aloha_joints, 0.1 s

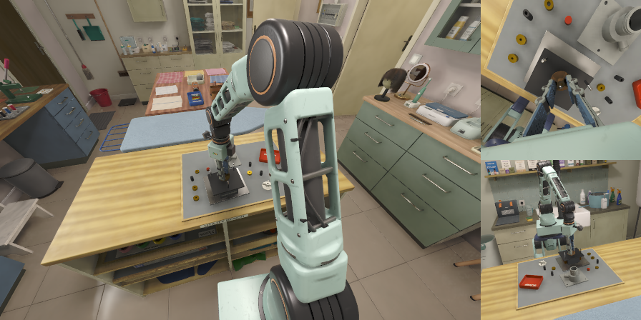R joints -4 28 12 104 -7 48 -37, 496 116 98, 0 0 -100, 84 -54 0, 26. Torso joints 369. Base. Camera 1 122 649, 71 -11 -69, -16 -99 0
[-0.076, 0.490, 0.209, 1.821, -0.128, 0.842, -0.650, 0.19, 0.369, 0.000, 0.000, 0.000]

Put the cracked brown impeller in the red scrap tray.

[-0.077, 0.485, 0.209, 1.822, -0.128, 0.845, -0.648, 0.12, 0.369, 0.000, 0.000, 0.000]
